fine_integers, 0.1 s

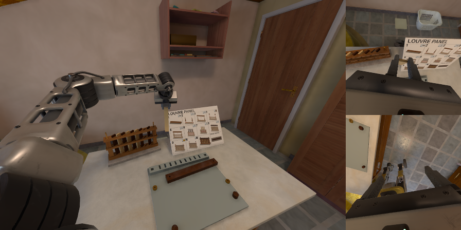R 320 -220 411, 0 0 -100, 0 -100 0, 110. L 569 479 345, 46 43 -78, 69 -73 1, 24. Base. Head 39 25. Camera 112 58 583, 70 57 -42, 63 -78 0
32016,-22015,41098,-31398,3,4,11000,56884,47904,34530,-25546,-10209,-9126,2354,0,0,0,6807,4349

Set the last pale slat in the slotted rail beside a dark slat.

32013,-21989,41127,-31400,-2,-2,11000,55890,50286,35536,-24317,-12134,-8568,1667,0,0,-2,6805,4350
